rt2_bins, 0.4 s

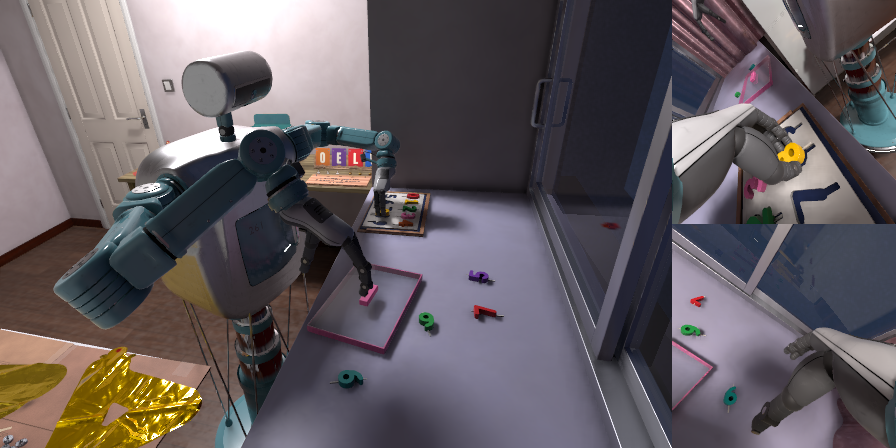R 471 -227 246, 0 0 -100, 100 0 0, 96, tips 15 -12 123, 21 106 124, 4 106 125. L 248 419 37, 0 0 -100, -34 94 0, 25, tips 16 -25 124, 21 -66 125, 4 -65 125. Base. Camera 774 -679 622, -48 75 -46, 86 51 -7

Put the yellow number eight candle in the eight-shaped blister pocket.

0 128 128 128 128 128 128 0 128 128 128 128 128 128 128 128 128 128 128 126 128 128 125 226 128 128 128 128 128 128 128 128 128 128 128 128
